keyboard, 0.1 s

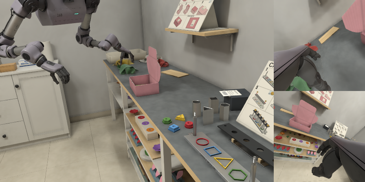R -457 344 1255, 15 98 12, 98 -14 -14, 47, tips 15 16 124, 23 77 125, 5 78 125, -14 78 122, -35 78 109. L -110 379 1780, -1 100 7, -87 2 -50, 91, tips 14 6 124, 25 -100 126, 5 -100 125, -11 -40 66, -27 -38 59. Base. Camera 1318, -3 33 94, 100 8 0

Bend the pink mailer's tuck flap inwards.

B 13 -10 3.6
